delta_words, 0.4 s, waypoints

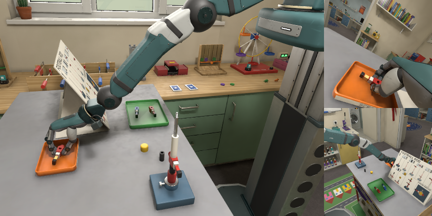R -309 459 550, -24 95 -20, -97 -25 -1, 13, tips 14 32 124, 24 59 126, 6 61 125. Base. Camera 1282, 2 47 88, 100 -4 0

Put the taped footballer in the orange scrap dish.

R right 0 tipaway 0 open 10t500496500i500507500m500505500 B500500500
